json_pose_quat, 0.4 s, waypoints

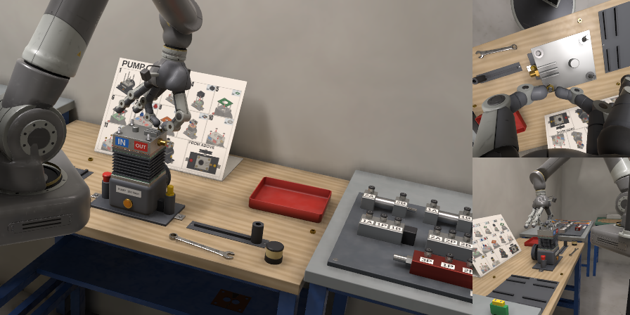R 442 257 1000, -16 -4 -99, -37 93 2, 12, tips 0 -19 158, 30 124 157, 0 17 160, -30 123 159. Base. Camera -183 -1186 1596, 47 79 -39, 88 -47 9
{"arm": {"position": [0.442, 0.257, 1.000], "rotation": [0.082, 0.191, -0.978, 0.005], "gripper": 0.012, "thumb": [0.000, -0.019, 0.158], "index": [0.030, 0.124, 0.157], "middle": [0.000, 0.017, 0.160], "ring": [-0.030, 0.123, 0.159]}, "base": [0.000, 0.000, 0.000]}

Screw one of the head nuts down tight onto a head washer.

{"arm": {"position": [0.441, 0.257, 1.000], "rotation": [0.084, 0.189, -0.978, 0.006], "gripper": 0.004, "thumb": [0.000, -0.014, 0.158], "index": [0.030, 0.124, 0.158], "middle": [0.000, 0.012, 0.160], "ring": [-0.030, 0.125, 0.157]}}
